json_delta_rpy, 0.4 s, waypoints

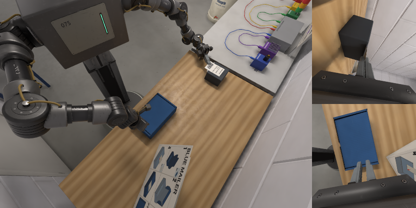R 505 31 160, -7 33 -94, 96 28 3, 12. L 343 639 78, 96 -28 -7, 8 2 100, 0. Base. Camera 776 -47 927, -38 22 -90, 53 85 -2

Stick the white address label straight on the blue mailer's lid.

{"right": {"position": {"x": -0.2, "y": 0.0, "z": -1.3}, "rotation": {"roll": 0.0, "pitch": -0.3, "yaw": 0.0}}, "left": {"position": {"x": 0.0, "y": 0.0, "z": 20.0}, "rotation": {"roll": -0.3, "pitch": 0.2, "yaw": 0.1}}}
